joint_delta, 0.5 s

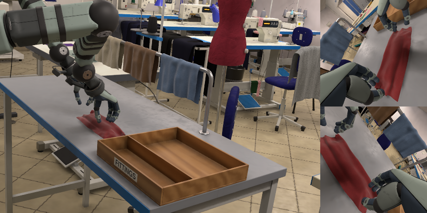R joints 107 26 55 114 51 33 -14, 496 -105 883, 0 0 -100, 99 10 0, 25, tips 12 21 104, 18 58 105, 3 58 105, -11 59 102. L joints 117 20 34 108 15 16 -42, 514 80 885, -1 0 -100, -85 53 1, 17, tips 13 -25 104, 17 -53 105, 3 -56 106, -10 -56 102. Torso joints 749. Base. Camera -175 -1245 1354, 59 75 -30, 80 -60 9

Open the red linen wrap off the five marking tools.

R488433517403485448469501t500500500i500500500m500500500r500500500 L492512481448430405377495t500498499i500501499m500503499r500503500 B500500500
